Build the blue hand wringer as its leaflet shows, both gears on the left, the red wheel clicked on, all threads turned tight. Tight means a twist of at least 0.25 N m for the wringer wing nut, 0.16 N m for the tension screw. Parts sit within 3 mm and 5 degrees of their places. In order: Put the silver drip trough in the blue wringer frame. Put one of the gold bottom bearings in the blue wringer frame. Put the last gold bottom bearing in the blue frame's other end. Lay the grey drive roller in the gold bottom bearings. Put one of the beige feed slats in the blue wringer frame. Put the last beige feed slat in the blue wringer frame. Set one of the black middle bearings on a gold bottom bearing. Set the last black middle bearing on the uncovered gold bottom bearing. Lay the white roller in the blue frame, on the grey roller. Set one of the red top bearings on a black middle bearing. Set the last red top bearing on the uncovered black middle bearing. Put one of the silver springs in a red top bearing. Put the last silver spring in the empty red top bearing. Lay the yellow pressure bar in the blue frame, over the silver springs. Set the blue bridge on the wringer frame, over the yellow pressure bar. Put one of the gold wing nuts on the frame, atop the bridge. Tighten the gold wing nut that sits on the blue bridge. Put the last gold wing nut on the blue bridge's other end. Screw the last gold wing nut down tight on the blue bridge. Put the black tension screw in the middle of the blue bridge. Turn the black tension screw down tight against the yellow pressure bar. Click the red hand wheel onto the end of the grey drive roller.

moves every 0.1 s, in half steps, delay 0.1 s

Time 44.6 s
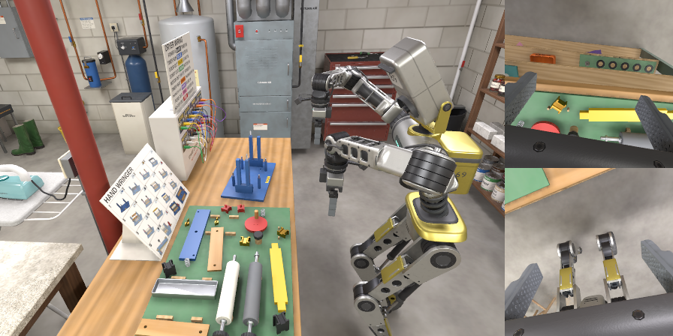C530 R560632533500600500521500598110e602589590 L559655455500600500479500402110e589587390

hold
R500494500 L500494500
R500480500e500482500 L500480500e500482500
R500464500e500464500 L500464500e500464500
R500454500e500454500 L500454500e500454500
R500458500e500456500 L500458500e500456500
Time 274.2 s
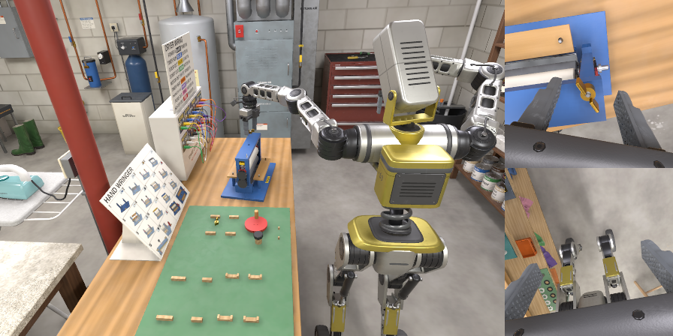C530 R645621563500600500600500491110e707578528 L493656607499600502551499586059e542601554

hold
L500500500500500500463
hold
hold
hold
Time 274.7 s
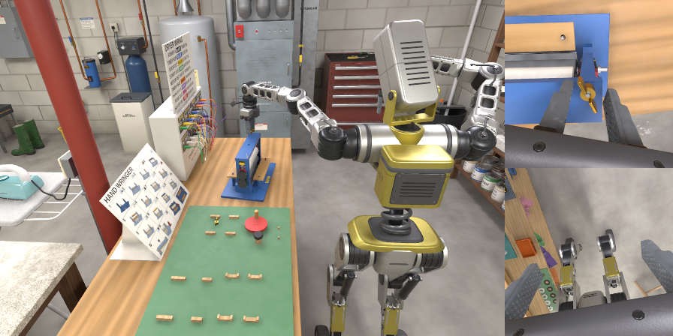C530 R645621563500600500600500491110e707578528 L493656607499600501547499588022e542601554

L500500500500506500500
L500500500500516500500
L499500502500532500500
L499500502500550500500
L499500502500558500500
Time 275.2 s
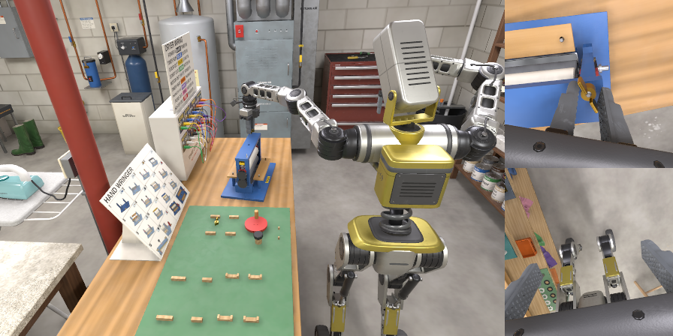C530 R645621563500600500600500491110e707578528 L493656607499600501557500582022e542601554

L499500502499552502500
L499500502499536502500
L501500503500518500500
hold
hold
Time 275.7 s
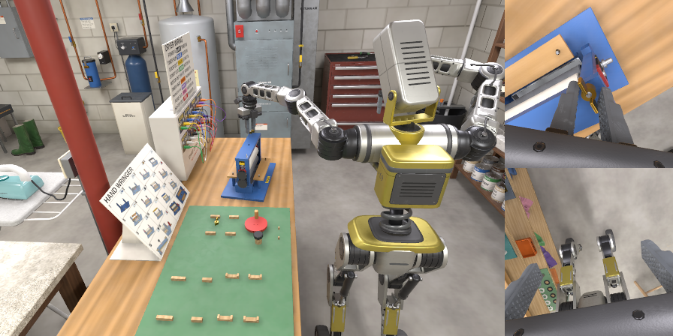C530 R645621563500600500600500491110e707578528 L492656607499600500583501555022e541601553

hold
hold
L499500502e504512502
Le507520504
Le507522504
Le504522502
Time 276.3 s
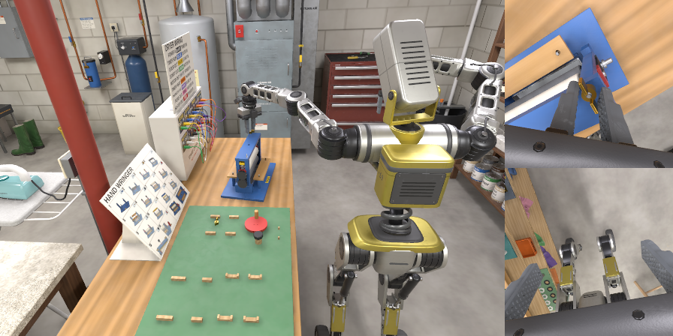C530 R645620563500600500600500491110e707577528 L492656607499600501584500555022e542603554

Le502524501
Le502526501
L502500501500518500500
L502500501500544500500
L501500503500560500500
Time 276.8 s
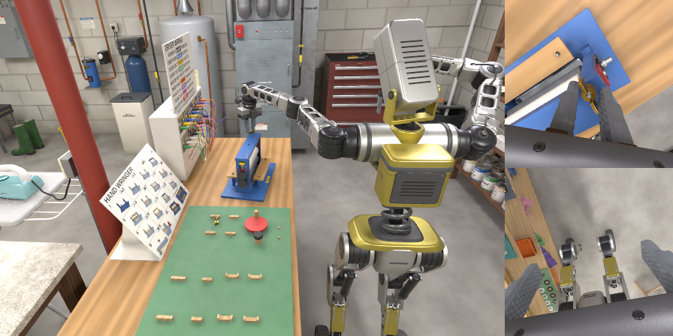C530 R645620562500600500600500491110e707577528 L492656607499600501588501547022e542609555

L501500503500564500500
L502500501500564500500
L502500501500564500500
L502500501500564500500
L502500501500564500500
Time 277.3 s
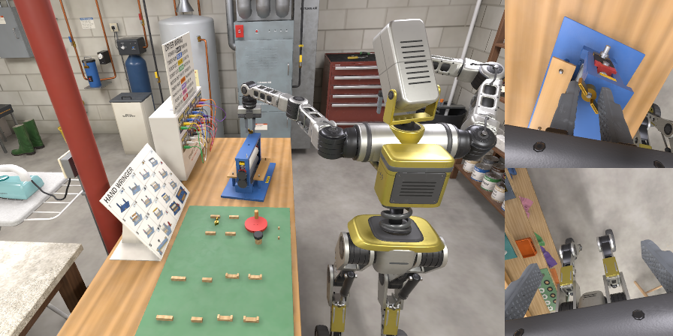C530 R645621563500600500600500491110e707577528 L492656607499600501599501490022e542609555

L502500501500562500500
L502500501500562500500
L502500501500564500500
L502500501500564500500
L500500500499564502500
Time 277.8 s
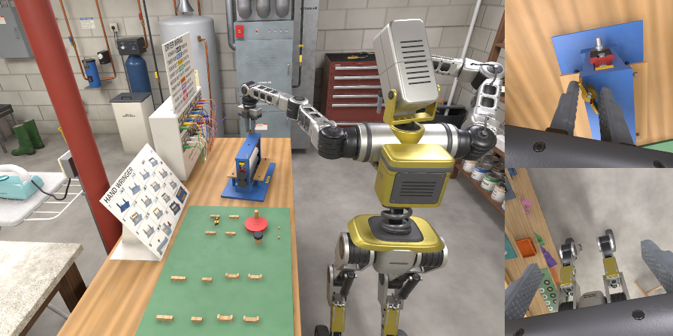C530 R645621563500600500600500491110e707577528 L492656607499600501577501436022e543609555

L500500500499562502500
L500500500500562500500
L500500500498564499500
L500500500499564502500
L500500500499562502500
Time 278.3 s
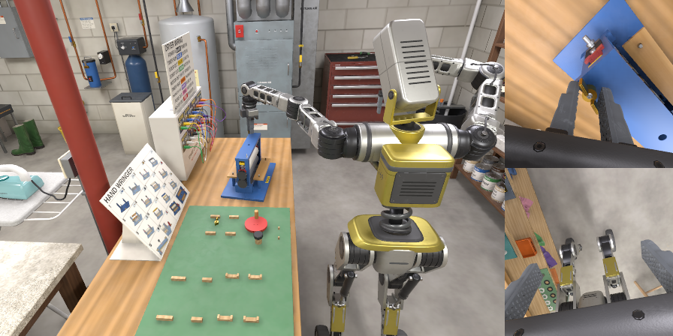C530 R645621563500600500600500491110e707577528 L493656607500600501528501404022e542609555

L500500500500562500500
L498500499500564500500
L498500499499564502500
L497500501499562502500
L499500502500548500500e496508498
